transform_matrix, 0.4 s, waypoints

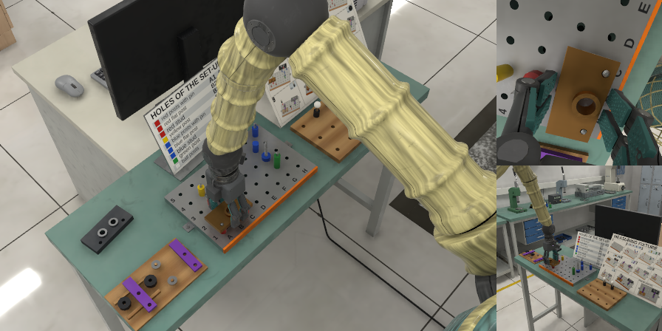R 667 -386 58, 0 0 -100, -94 33 0, 66. Camera 274 266 1212, 28 -54 -79, -91 -42 -3
matrix: -0.333 -0.943 -0.001 0.667 -0.943 0.333 0.000 -0.386 0.000 0.001 -1.000 0.058; gripper: 0.066

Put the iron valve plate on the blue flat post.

matrix: -0.333 -0.943 -0.001 0.675 -0.943 0.333 0.001 -0.382 -0.001 0.001 -1.000 0.097
